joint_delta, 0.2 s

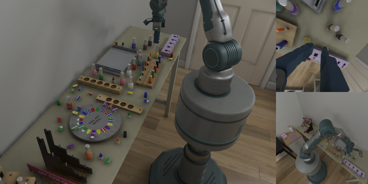R joints 22 34 109 -19 30 144, 531 -245 913, 7 -21 -98, 50 -84 21, 26. Torso joints 189. Base. Camera -248 969 1672, 46 -61 -64, -78 -63 5

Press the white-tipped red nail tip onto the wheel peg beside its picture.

R536550462470476563500
